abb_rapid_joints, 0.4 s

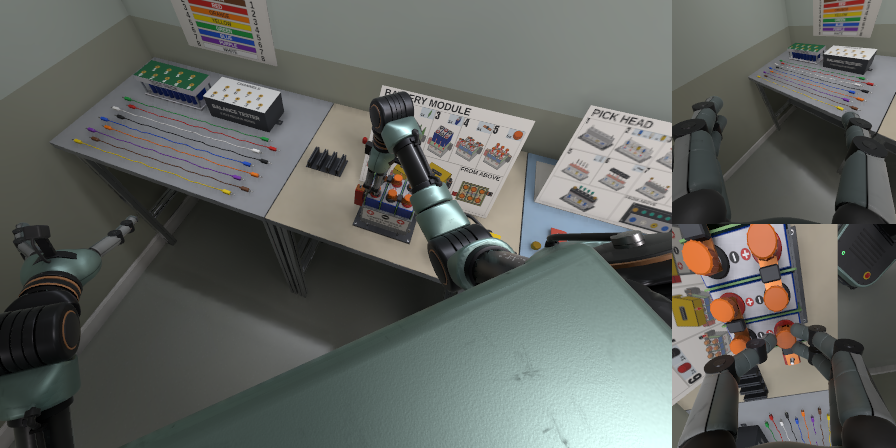R joints 24 13 83 13 -107 -128, 538 -326 163, 0 0 -100, -59 81 0, 15, tips 0 -16 146, 12 15 146, -12 17 146. L joints -13 17 136 0 -55 92, 530 282 349, 93 4 -37, -5 -97 -25, 126, tips 0 75 145, 12 -74 147, -12 -74 147. Torso joints 935. Base. Camera 116 -27 801, 47 -20 -86, -39 -92 0
T_ROB_R: MoveAbsJ [24.4,13.1,82.8,12.5,-107.5,-128.1], vmax, fine, tool0;
T_ROB_R: g_MoveTo 15.3;
T_ROB_R: Set_thumb [0.0,-16.5,145.5];
T_ROB_R: Set_index [11.5,15.3,146.3];
T_ROB_R: Set_middle [-11.5,16.5,146.4];
T_ROB_L: MoveAbsJ [-12.9,17.2,135.7,0.2,-54.6,92.2], vmax, fine, tool0;
T_ROB_L: g_MoveTo 126.1;
T_ROB_L: Set_thumb [0.0,75.1,145.4];
T_ROB_L: Set_index [11.5,-74.1,146.5];
T_ROB_L: Set_middle [-11.5,-74.1,146.5];
Set_torso [934.6];
Set_base [0.0,0.0,0.0];

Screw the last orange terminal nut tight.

T_ROB_R: MoveAbsJ [24.3,13.2,82.8,12.8,-107.4,-73.5], vmax, fine, tool0;
T_ROB_R: g_MoveTo 0.6;
T_ROB_R: Set_thumb [0.0,-6.4,141.5];
T_ROB_R: Set_index [11.5,9.3,144.3];
T_ROB_R: Set_middle [-11.5,9.5,144.4];
T_ROB_L: MoveAbsJ [-12.8,17.2,135.6,0.2,-54.7,92.1], vmax, fine, tool0;
